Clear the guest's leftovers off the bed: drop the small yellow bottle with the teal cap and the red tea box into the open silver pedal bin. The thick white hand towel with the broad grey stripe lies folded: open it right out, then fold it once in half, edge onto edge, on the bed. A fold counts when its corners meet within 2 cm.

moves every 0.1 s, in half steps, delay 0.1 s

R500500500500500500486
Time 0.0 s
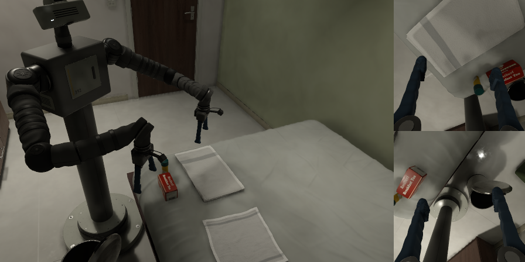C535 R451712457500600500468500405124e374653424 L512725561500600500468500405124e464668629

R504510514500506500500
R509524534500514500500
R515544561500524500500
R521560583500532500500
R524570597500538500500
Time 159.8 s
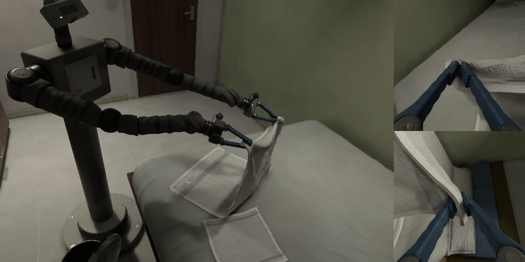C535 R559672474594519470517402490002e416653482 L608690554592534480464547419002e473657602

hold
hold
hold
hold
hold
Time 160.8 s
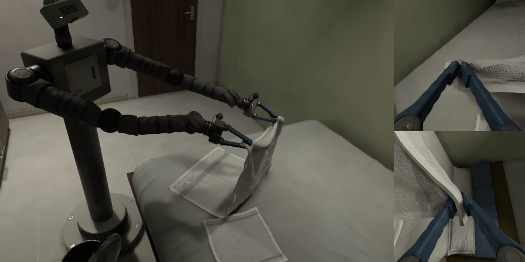C535 R559672474594519470517402490002e416653482 L609690554592534480465547419002e473658602

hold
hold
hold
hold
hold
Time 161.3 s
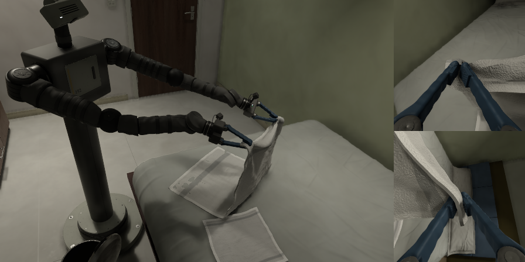C535 R559672474594519470517402490002e416653482 L609690554592534480465547419002e473658602

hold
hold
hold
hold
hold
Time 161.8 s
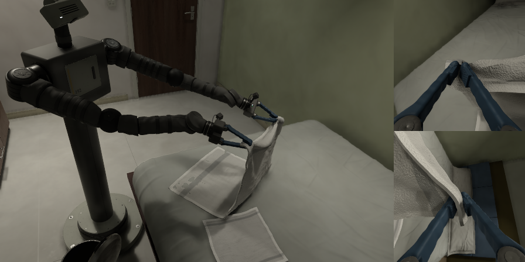C535 R559672474594519470517402490002e416653482 L609690554592534480465547419002e473658602

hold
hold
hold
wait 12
R494526501500500502500 L493520504501500504500
R488552503503500505500 L487540505502500508500e498504511
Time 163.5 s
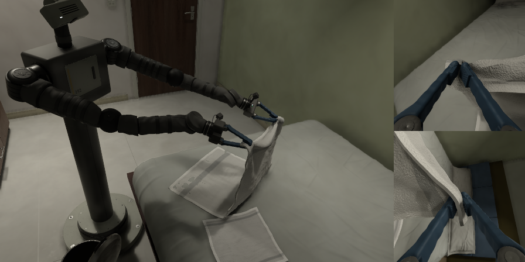C535 R559672474594519470517402490002e416653482 L609690554592534480465547419002e473658602

R482576504504500507500 L481558509503500512500
R481582505506500509500 L480564509503500514500
R481586505504500509500 L478564509503500514500
R481588505504500509500 L478566511503500512500
R479600507507500511500 L477572514503500512500
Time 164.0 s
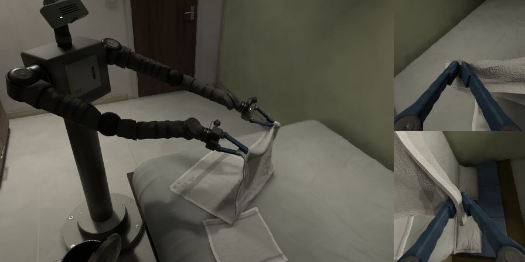C535 R556684475593524471521403487002e414658482 L605699556589540480461546420002e472659603

R478608509507500513500 L473578517505500511500
R472618513507500513500 L468586520505500511500
R466618520507500513500 L464588523505498511500
R448616533510502518500 L461586526505498513500
R431612547513504521500 L457584529504498518500
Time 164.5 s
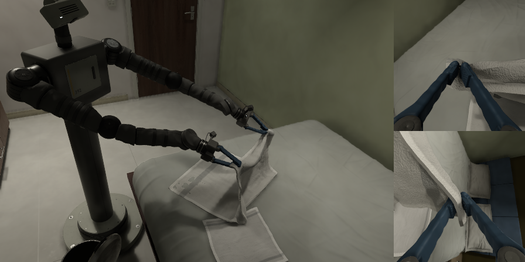C535 R551705477590532472529406484002e412664486 L600715559586548481458545421002e470665605

R413608560517506527500 L449586537506500525500
R402606571517508529500e444582482 L440588543508500535500
R393606577519508528500e443580493 L432590549512500540500
R389604580517508529500e443576503 L428590552513500544500
R388606582519508528500e442572516 L426592553513498546500
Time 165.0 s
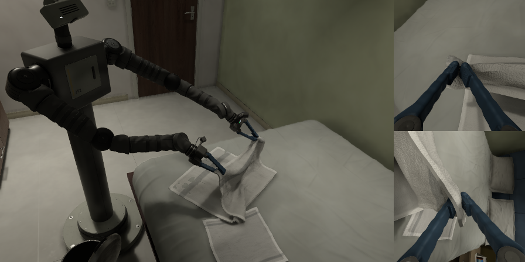C535 R535727488583549473542414473002e402679483 L590732566577563485452541423002e468669612

R388602580517508529500e444566524 L424590553511498547500
R389598580517508527500 L422584553511498547500
R390588582513508521500 L421578556510500543500
R392578581510506514500 L418570561510500535500
R394566581506506509500 L416564563508500525500
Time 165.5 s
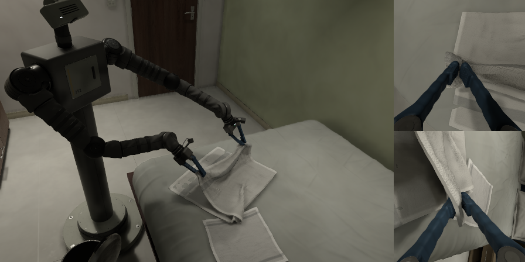C535 R513747504571566476555426461002e391693487 L575749577554584492441531425002e467670615

R393560579 L415554566506498517500
R396554580500504502500e428552534 L415546566505498513500e468512592
R399552577500504500500e432544535 L414542564505498513500
R410548571500504500500e440536533 L420542560505500513500
R431552554e460522522 L433546549503500512500
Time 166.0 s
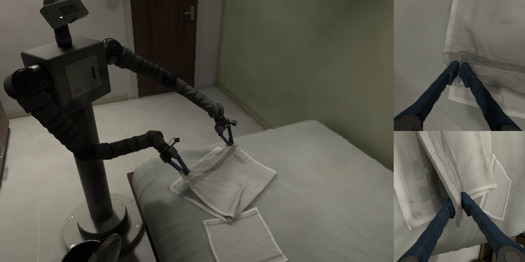C535 R490760521568569475556429457002e374706495 L557761591542591497438526426002e460674633

R455556533e480510513 L453548534502500510500
R477562516e504498501 L472554519
R493560504e514492499 L485554508
R500544500 L495540503500500502500
L498524500500500502500
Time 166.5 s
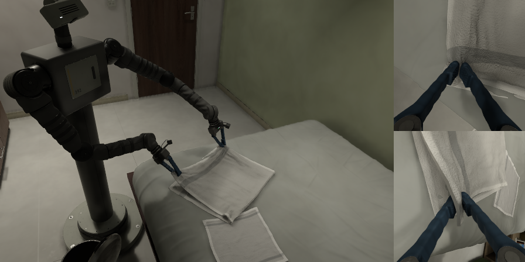C535 R483770527568569474556429457002e373707497 L549770596538593498437524426002e458676635

hold
hold
hold
hold
hold
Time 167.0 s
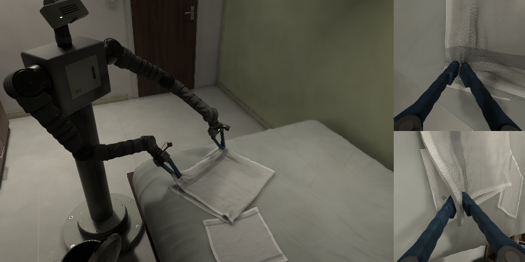C535 R483773527567569474556429457002e374706497 L549773597537593498437524426002e458677633

hold
hold
R498504499 L496510499
R497506497 L494522499
R497510495 L490532500
R497510495 L490534500
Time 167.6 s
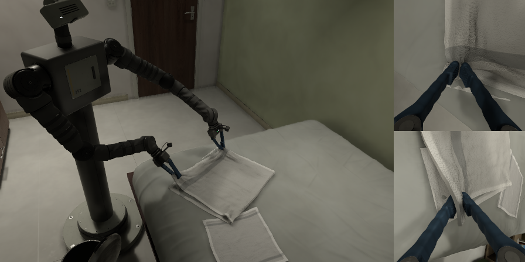C535 R483774526567569474556429457002e373706497 L549775596537593498437524426002e458677632

R497510495 L490534500
R497510497 L492534500
R497510495 L492534500
R497508495 L492532500500500500510
R497506497 L492524502
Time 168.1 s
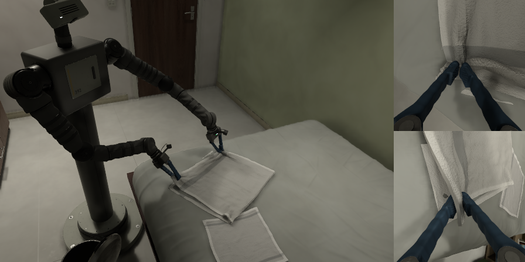C535 R482776526568569474556429457002e373707496 L547782596537593498437524426002e457680629

L494512501500500500522
L496504501
L498500499500500500530
L492508492
L489512490
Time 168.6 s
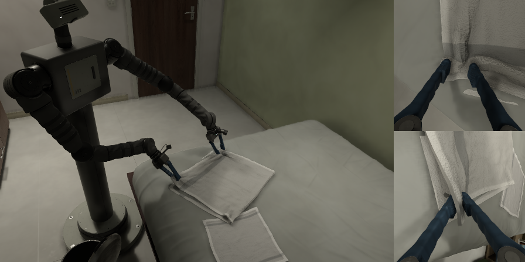C535 R482776525568569474556429457002e373707496 L547782598538593499437524426035e456681629

hold
L492510492
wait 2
L494510493
R500500500
hold
